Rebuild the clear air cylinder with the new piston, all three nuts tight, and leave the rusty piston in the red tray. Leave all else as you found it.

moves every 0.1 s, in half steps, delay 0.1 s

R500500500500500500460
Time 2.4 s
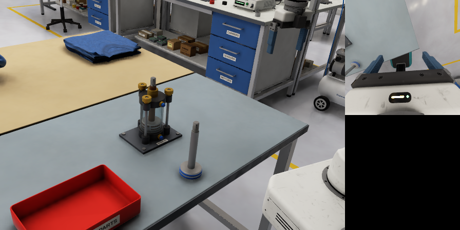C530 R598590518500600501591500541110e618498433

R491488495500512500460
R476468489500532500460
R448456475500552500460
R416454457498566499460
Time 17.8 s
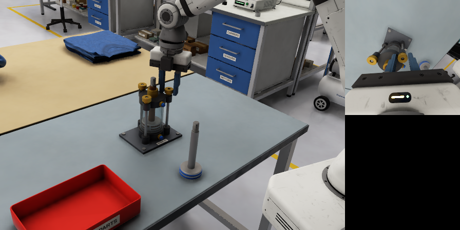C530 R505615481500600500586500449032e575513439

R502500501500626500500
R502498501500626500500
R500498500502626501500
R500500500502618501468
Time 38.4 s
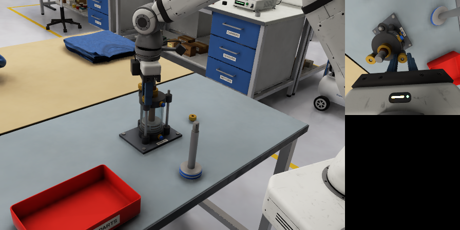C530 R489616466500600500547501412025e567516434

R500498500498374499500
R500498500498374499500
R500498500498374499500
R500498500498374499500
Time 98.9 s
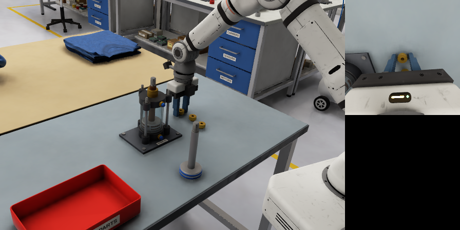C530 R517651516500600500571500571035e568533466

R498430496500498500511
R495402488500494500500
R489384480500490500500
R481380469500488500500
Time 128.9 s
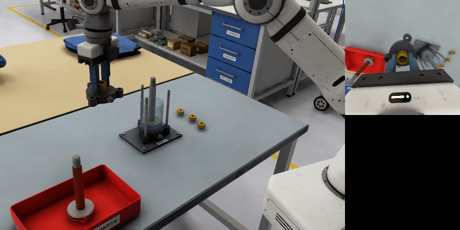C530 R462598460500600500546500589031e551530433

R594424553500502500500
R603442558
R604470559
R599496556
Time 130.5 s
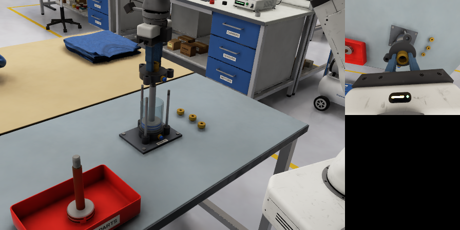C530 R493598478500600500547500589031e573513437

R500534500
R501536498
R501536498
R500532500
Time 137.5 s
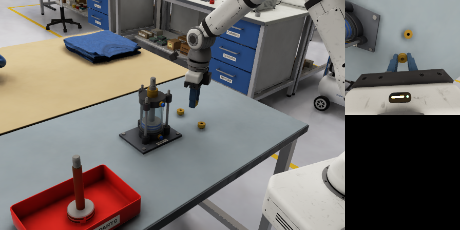C530 R527634506499600500516500599025e580516453

R482424478500384500500
R476428473500382500500
R472432468500382500500
R468438463500384500500
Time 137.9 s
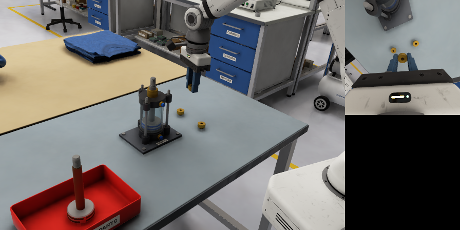C530 R523618501499600500437499578025e583512446

R465444457500384500500
R459452451500384500500
R455464446498384499500
R451480445500384500500
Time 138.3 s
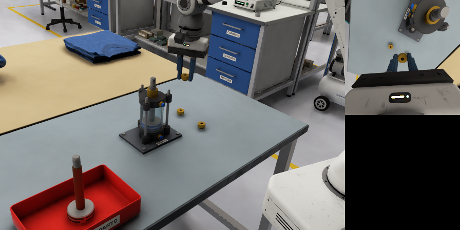C530 R515607492500600501400500506025e582509440

R451498445499386502500
R462518458499402502500
R476532473500424500500
R489526487500456500500
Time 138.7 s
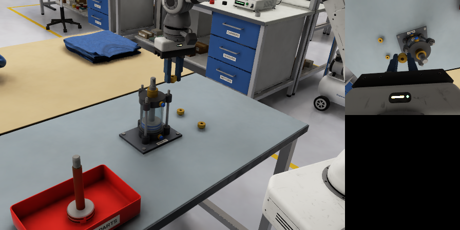C530 R506608482500600500423500437025e578511438

hold
hold
hold
hold
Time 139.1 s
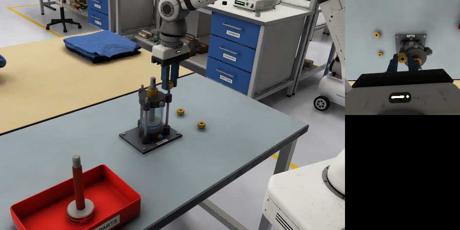C530 R505611481500600500431500427025e577511438

hold
R501508498
R501518498
R501522498
R502518501
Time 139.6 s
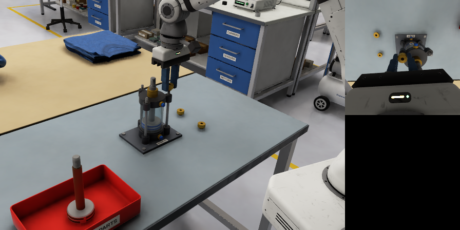C530 R505613481500600500431500427025e576512438

R502512501
hold
hold
R500502500498550499500
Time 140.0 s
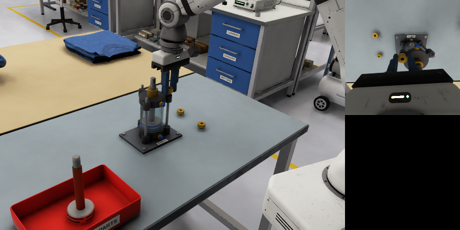C530 R505615481499600500431500427025e576512439

R500502500498600499500
R500502500500624500500
R500502500500626500500
R500502500500626500500
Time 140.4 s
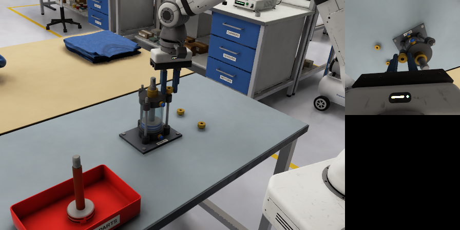C530 R505615481499600500401499485025e576512439

R500502500501626498500
R500502500500628500500
R500502500500628500500
R500502500498626499500
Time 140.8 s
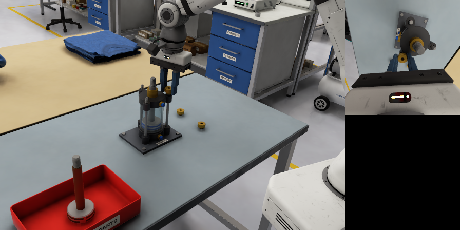C530 R505615481499600500428499569025e576512439

R500502500500626500500
R500502500500626500500
R500502500498626499500
R500502500498626499500
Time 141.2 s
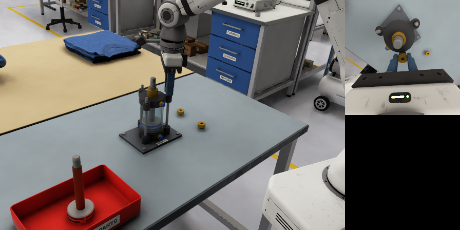C530 R505615481499600500509500600025e576512439

R502502501500626500500
R502502501500626500500
R502502501498626499500
R502502501500626500500
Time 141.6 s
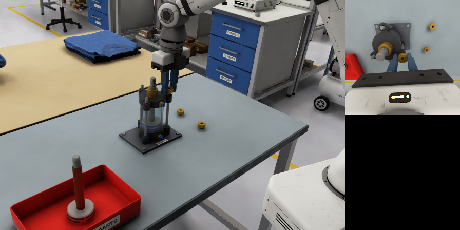C530 R505615481499600500583500555025e576512439

R502502501500626500500
R502502501500626500500
R502502501500626500500
R502502501500626500500
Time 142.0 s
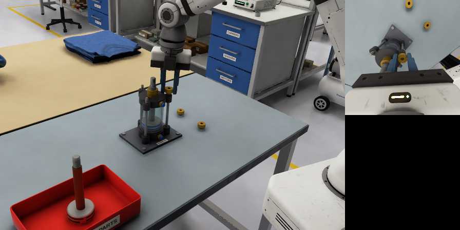C530 R505615481499600500595501469025e576512439

R502502501500626500500
R502502501500626500500
R502502501500626500500
R503502499500626500500
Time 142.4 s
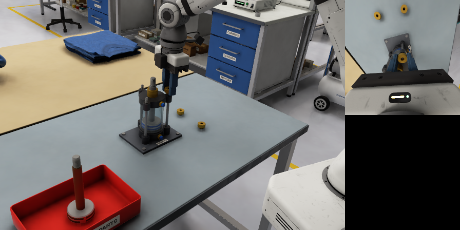C530 R505615481499600500524500403025e576512439

R501502498498618499510
R502502501498576499507
R500502500500532500500
R500500500
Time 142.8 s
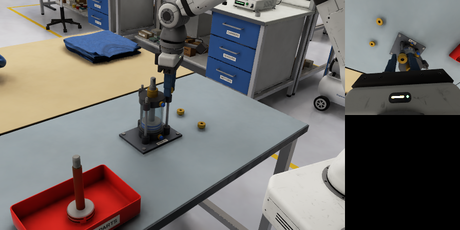C530 R505615481500600499469499405035e576512439

R500498500500492500500
R500498500500448500500
R498498499500404500500
R498498499500380500500
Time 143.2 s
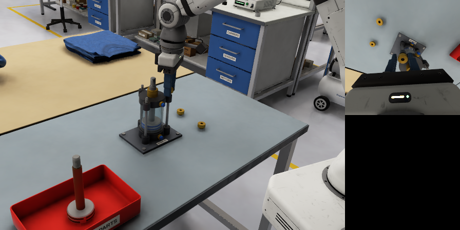C530 R505615481500600500501500400032e576512439

R500498500500374500500
R502500501499372502500
R500500500499374502500
R500500500500374500500
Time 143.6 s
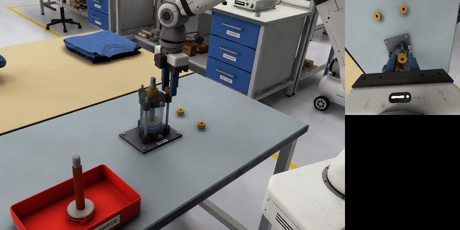C530 R505615481499600500572500431032e576512439

R500500500500374500500
R500498500500374500500
R500498500500374500500
R500500500500374500500
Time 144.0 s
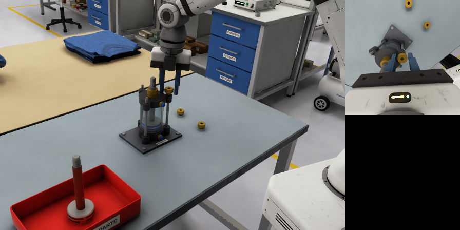C530 R505615481500600500599500513032e576512439

R500500500500374500500
R500500500500374500500
R500500500500374500500
R500500500500374500500
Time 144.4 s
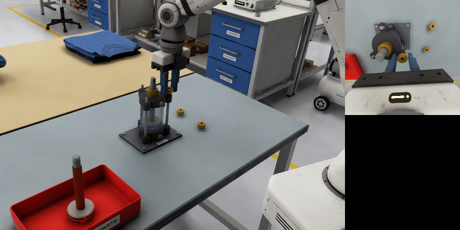C530 R505615481500600500551500586032e576512439

R500500500500374500500
R500498500500374500500
R501500498500374500500
R500500500500374500500
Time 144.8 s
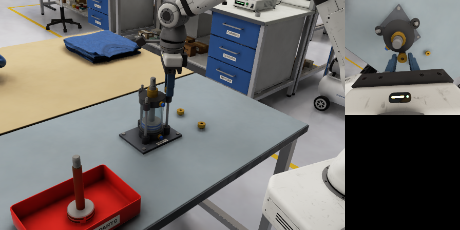C530 R505615481500600500465500594032e576512439

R500500500500374500500
R500498500500374500500
R500500500500374500500
R500500500500374500500
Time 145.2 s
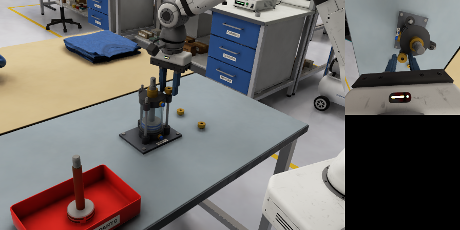C530 R505615481500600500405500530032e576512439

R500500500500374500500
R501498498500374500500
R501498498499382502468
R500500500499424502500
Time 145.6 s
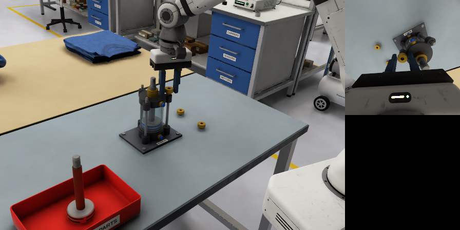C530 R505615481500600500417500445032e576512439

R501500503500470500500
R500500500
R500500500500508500500
R500500500500552500500
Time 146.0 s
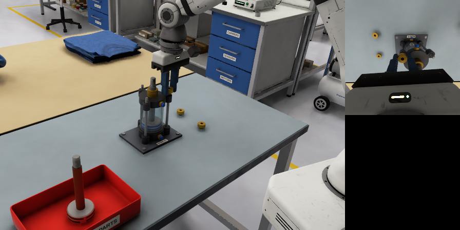C530 R505615481499600500431500427025e576512439

R500500500500596500500
R500500500500620500500
R500500500501626498500
R502500501501626498500
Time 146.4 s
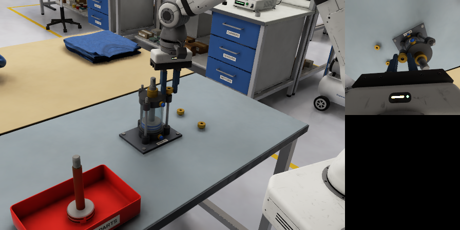C530 R505615481499600500401499486025e576512439

R502500501500626500500
R502500501500626500500
R502500501498626499500
R502500501498626499500
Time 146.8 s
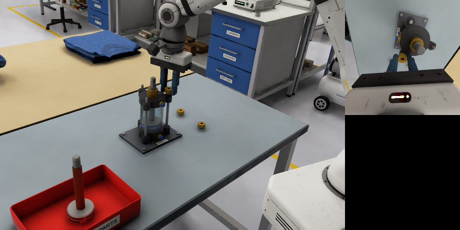C530 R505615481499600500427499569025e576512439

R502500501499626497500
R502500501499626497500
R502500501500626500500
R502500501500626500500
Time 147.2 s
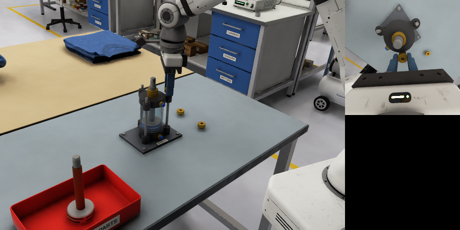C530 R505615481500600500508500600025e576512439

R502500501498626499500
R502500501500626500500
R502500501500626500500
R500500500500626500500
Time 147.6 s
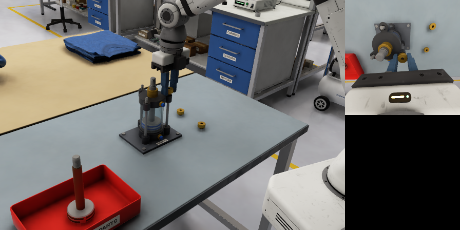C530 R505615481499600500583500556025e576512439

R500500500500628500500
R500500500500626500500
R500500500500626500500
R500500500500626500500
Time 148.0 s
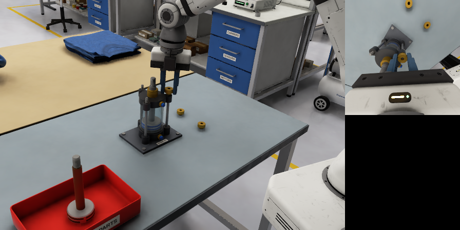C530 R505615481500600500591500459025e576512439

R500500500500626500500
R500500500500626500500
R500500500500618500500
R500500500500576500500
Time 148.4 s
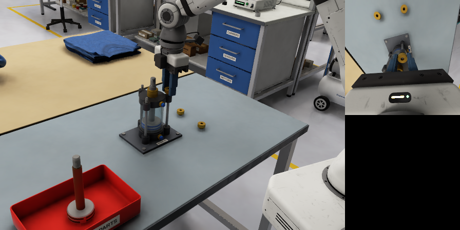C530 R505615481500600500526500403025e576512439

R500500500500530500500
R500500500500506500500
hold
hold
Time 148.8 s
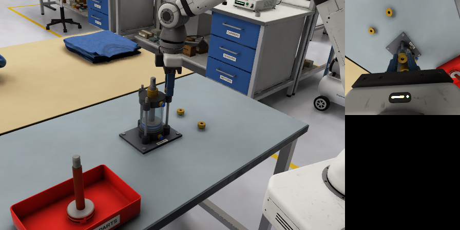C530 R505615481500600500513500401025e576512439

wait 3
R499502502
hold
hold
R499502502500500500510
R499502502500500500507
hold
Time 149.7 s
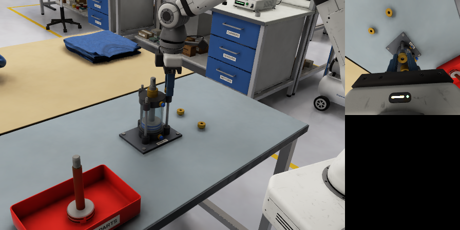C530 R505615481500600500513500401033e575513439

hold
R501498498500474500500
R500498500500426500500
R500500500500388500500
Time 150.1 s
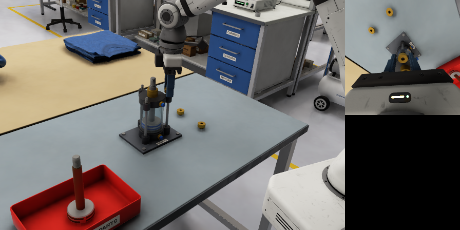C530 R505615481500600500535500406035e575512439

R500500500500376500500
R501500498500374500500
R501500498500374500500
R500500500498374499500
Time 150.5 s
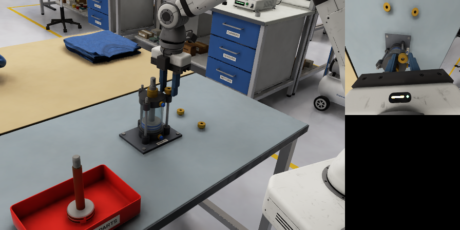C530 R505615481500600500591501458032e576512439

R500500500498374499500
R500500500500374500500
R500498500499374502500
R500498500500374500500
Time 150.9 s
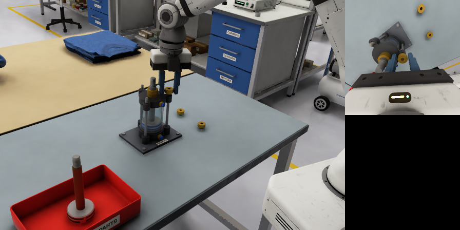C530 R505616481500600500589500545032e575512439

R500500500500374500500
R500500500500374500500
R500500500500374500500
R502500501500374500500
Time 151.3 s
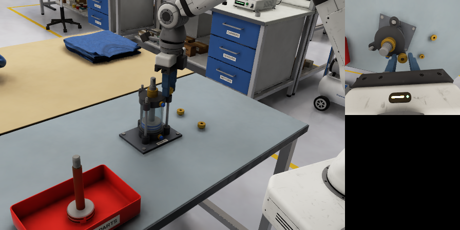C530 R505615481500600500520500598032e575513439

R500500500500374500500
R500498500500374500500
R500500500500374500500
R500500500500374500500
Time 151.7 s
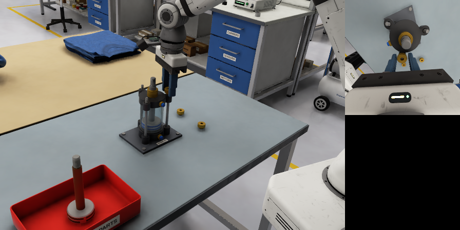C530 R505615481500600500436500577032e575513439

R501500498499374502500
R500500500499374502500
R500500500500374500500
R500498500500374500500
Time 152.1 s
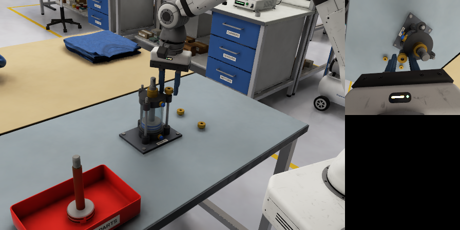C530 R505616481500600500401500486032e575513439

R500498500500374500500
R502498501500402500468
R500500500500448500500
hold
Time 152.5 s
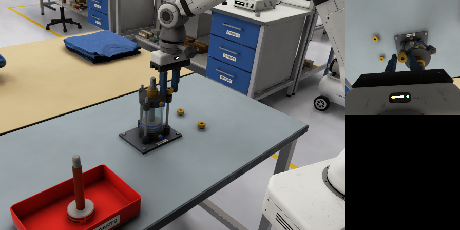C530 R505615481500600500430500429032e575513439

hold
hold
hold
R500500500500528500500
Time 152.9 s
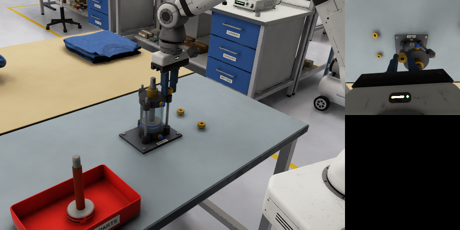C530 R505615481500600500431500428025e575513439

R500500500500576500500
R500500500500612500500
R500500500500624500500
R500500500500626500500
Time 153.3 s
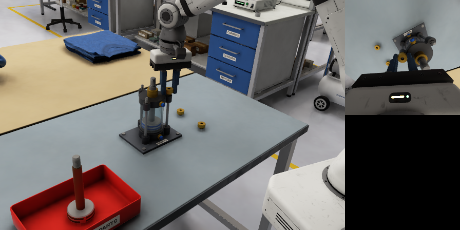C530 R505615481500600500401500486025e575513439

R500500500500626500500
R500500500500626500500
R500500500501626498500
R498500499501626498500
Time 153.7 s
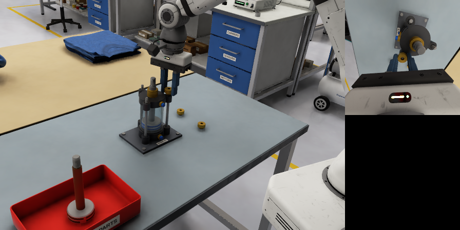C530 R505615481500600500427500569025e576512439

R498500499500626500500
R497500501500626500500
R497500501500626500500
R497500501500626500500
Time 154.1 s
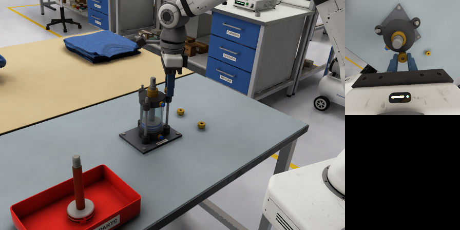C530 R505616481500600500509500600024e575512439

R497500501500626500500
R499500502500626500500
R499500502500626500500
R498500503500626500500
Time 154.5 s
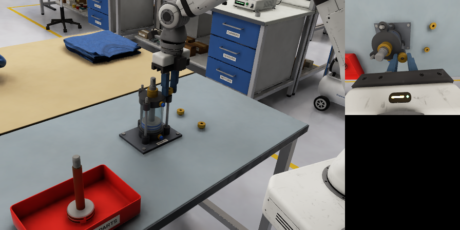C530 R505616481499600500583501555024e576512439

R498500503501626498500
R498500503501626498500
R501500503500626500500
R501500503500626500500
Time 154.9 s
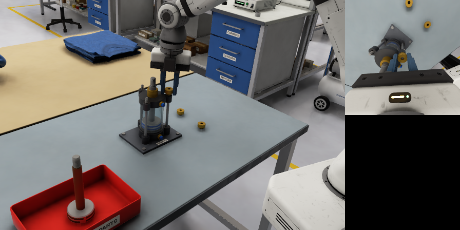C530 R505616480499600500595501469024e575512439

R501500503500626500500
R501500503500626500500
R501500503500626500500
R501500503498626499500
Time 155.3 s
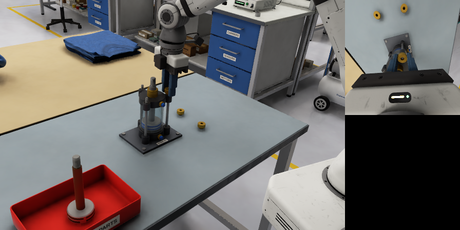C530 R505616481499600500535500406024e575512439

R502500501498626499500
R502500501500600500510
R502500501500552500508
hold
